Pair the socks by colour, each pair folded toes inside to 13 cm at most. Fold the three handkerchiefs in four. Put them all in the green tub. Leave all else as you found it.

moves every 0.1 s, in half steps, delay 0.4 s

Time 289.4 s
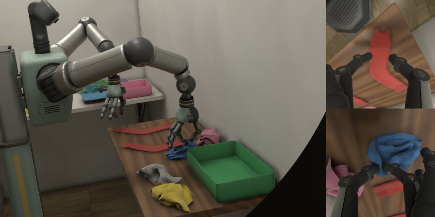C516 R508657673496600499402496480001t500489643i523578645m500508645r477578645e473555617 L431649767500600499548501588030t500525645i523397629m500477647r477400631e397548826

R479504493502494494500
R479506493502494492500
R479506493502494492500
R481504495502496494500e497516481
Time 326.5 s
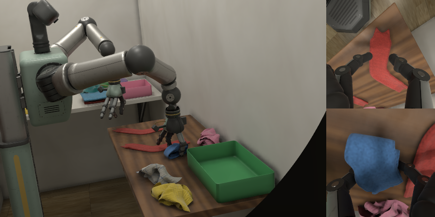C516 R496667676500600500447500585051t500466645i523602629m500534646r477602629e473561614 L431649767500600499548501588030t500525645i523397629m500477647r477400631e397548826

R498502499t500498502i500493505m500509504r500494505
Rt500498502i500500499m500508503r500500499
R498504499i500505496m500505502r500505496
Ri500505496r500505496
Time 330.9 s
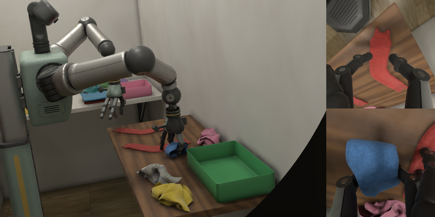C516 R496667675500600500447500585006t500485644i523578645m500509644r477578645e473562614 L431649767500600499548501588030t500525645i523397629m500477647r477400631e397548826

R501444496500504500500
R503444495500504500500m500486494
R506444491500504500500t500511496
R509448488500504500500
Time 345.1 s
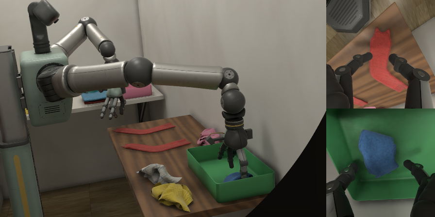C516 R544654590500600500477500597088t500447645i523602629m500552647r477601631e472568606 L431649767500600499548501588030t500525645i523397629m500477647r477400631e397548826

R495486503
hold
hold
hold
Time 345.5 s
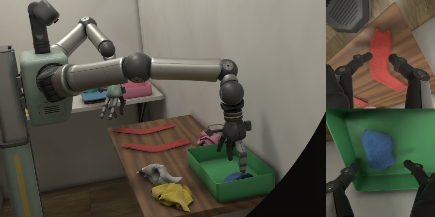C516 R544648590500600500477500597088t500447645i523602629m500552647r477601631e471565607 L431649767500600499548501588030t500525645i523397629m500477647r477400631e397548826

R486498498499504502500t500503500m500497500
R475498493498510506500t500504500i500500501m500496500r500501499
R469500492496514507500t500509500i500497503m500489500r500499501
R469502494496516507500t500502500i500501500m500499500r500502498
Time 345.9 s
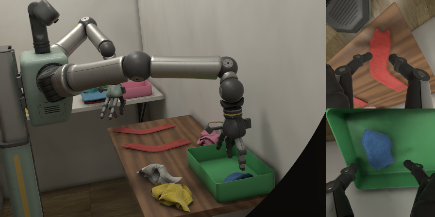C516 R544647590500600500477500597088t500447645i523602629m500552647r477601631e471565607 L431649767499600499548501588030t500525645i523397629m500477647r477400631e397548826

R467502493496516507500t500504500m500498500r500502498
R467504493496518509500t500505500i500501499m500497500
R469504492496518509500t500509500m500492500
R472506495496518509500t500509500m500489500
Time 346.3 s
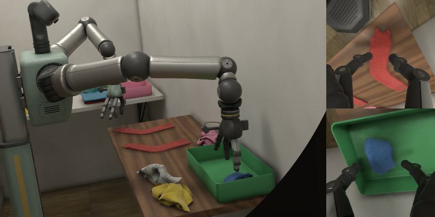C516 R539647589495600498486501599075t500452645i523602630m500545647r477600631e470564604 L431649767500600499548501588030t500525645i523397629m500477647r477400631e397548826

R476508496496520509500t500508500m500488500
R478510496494520509500t500509500m500488500
R480514497494516507500t500510500m500489500
R482518497497512505500t500512500m500495500
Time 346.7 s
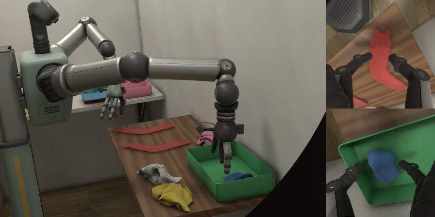C516 R533648587488599496499504600063t500459646i523601631m500539647r477600632e470565604 L431649767500600499548501588030t500525645i523397629m500477647r477400631e397548826

R486526498498510506500t500506499m500495499
R492530500499506504500t500506499
R496530501t500504499m500494499r500502498
R496528501498502499500t500502500m500499500e502512501
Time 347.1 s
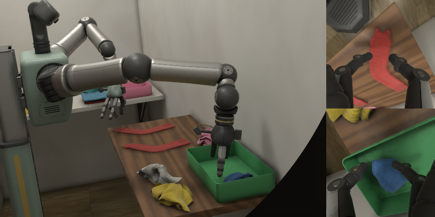C516 R529652586482598494511508599040t500469646i523601631m500527647r477600632e471567606 L431649767500600499548501588030t500525645i523397629m500477647r477400631e397548826

R494526500t500503499m500497499
R496522501t500508498i500499500m500490497r500501499
R498522501t500502500i500502498m500498500r500503497
R499518502t500499501i500504496m500503502r500504496
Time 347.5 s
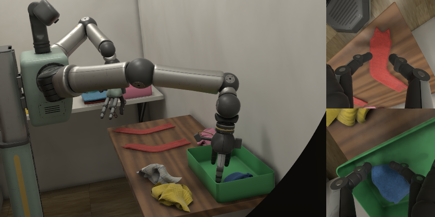C516 R529659586480598494514509599030t500474645i523601631m500522646r477600632e473571608 L431649767499600499548501588030t500525645i523397629m500477647r477400631e397548826

R497510503i500504496m500506502r500504496
Ri500504496r500503498
hold
Ri500504496r500504496
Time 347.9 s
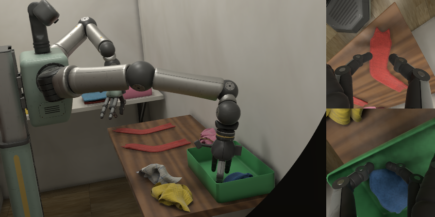C516 R529664586480598494515509598024t500478644i523599632m500519646r477599633e473574608 L431649767500600499548501588030t500525645i523397629m500477647r477400631e397548826

Rt500501500m500498500r500502498
R501498502501500498500t500503499i500503497m500495499r500501499
R506498502501500496500t500502500i500504496m500499500r500501499
R507498504502500494500t500501500m500499500
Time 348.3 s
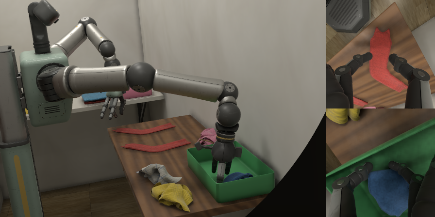C516 R529665586480598494515509599029t500476645i523599633m500523647r477601631e473574608 L431649767500600499548501588030t500525645i523397629m500477647r477400631e397548826

R507498504502500494500t500504499i500504497m500494498r500499501
R509498504502500494500t500509497i500501499m500486495r500494505
R513498505502500494500t500513496i500497503m500482493
R515498506502500494500i500494505m500487496r500494505
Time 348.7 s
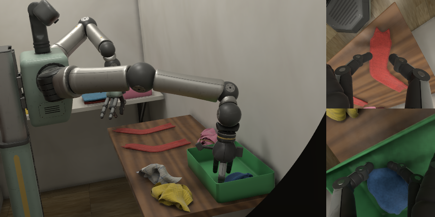C516 R530665586482598495515508599025t500478645i523598633m500520646r477602629e473574607 L431649767499600499548501588030t500525645i523397629m500477647r477400631e397548826

R515496506502500492500t500505499i500494505m500496500r500494505
R514496504502500492500t500501501i500494505m500502503r500493505
R514496504502498492500t500499502m500504503r500493505
R515498506502498494500i500499501m500504503
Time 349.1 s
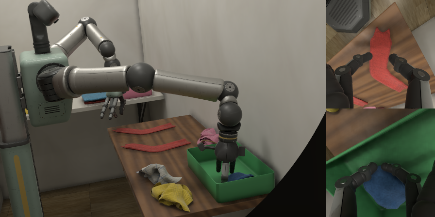C516 R534665587487599496515506599000t500489642i523596635m500504641r477596634e473575608 L431649767500600499548501588030t500525645i523397629m500477647r477400631e397548826

R515498506502500494500i500502499
R515498506502500494500i500504497m500502501r500501499
R514496504502500492500i500504496m500502501r500503498
R511496505t500499501i500505496r500505496
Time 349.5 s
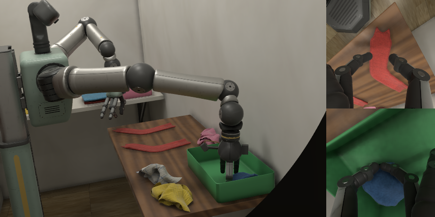C516 R538665587491600498515504599002t500488643i523591638m500507644r477589639e473575608 L431649767500600500548501588030t500525645i523397629m500477647r477400631e397548826

R510496503501500496500i500502498m500502501r500505496
R505498503501500496500i500501499r500505496
Ri500501499r500505497
Ri500502498r500504497
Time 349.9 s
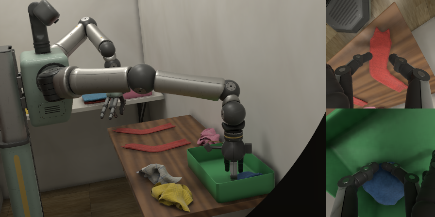C516 R542665588495600499515502599004t500487644i523595635m500510645r477591638e474576609 L431649767500600500548501588030t500525645i523397629m500477647r477400631e397548826

Ri500502498
Ri500502498r500501499
Ri500502499r500502499
R491498502
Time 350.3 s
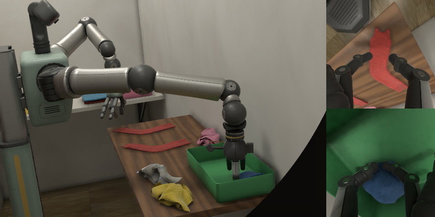C516 R543665588497600499515501599006t500487644i523597633m500510646r477598633e474576609 L431649767500600500548501588030t500525645i523397629m500477647r477400631e397548826

R487498503i500501500r500501499
R483496502t500498500i500501499m500503500r500501499
R483494502t500496501i500502498m500505501r500502498
R483494502t500494501i500503498m500507501r500503498
R484492504500498500500t500498500m500502500
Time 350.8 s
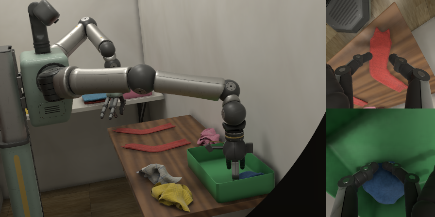C516 R542665589497600499515501599006t500487644i523600631m500511646r477600632e473575607 L431649767499600499548501588030t500525645i523397629m500477647r477400631e397548826

R484482504500496500500t500496500m500504500
R484472506502494499500t500499500m500501500
R484460506503492497500t500495500m500504500r500502498
R484452504501490496500t500498500m500501500r500502498
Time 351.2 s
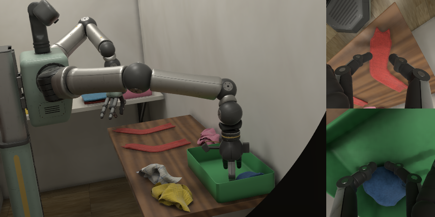C516 R539664589497600499514501599016t500483645i523601630m500516647r477602629e470573602 L431649767500600499548501588030t500525645i523397629m500477647r477400631e397548826

R486448507501490498500t500496500m500504500
R488448513501492498500t500499500m500502500
R486448521500488500500t500497500m500503500
R484450529500486500500t500499500m500501500e492466500
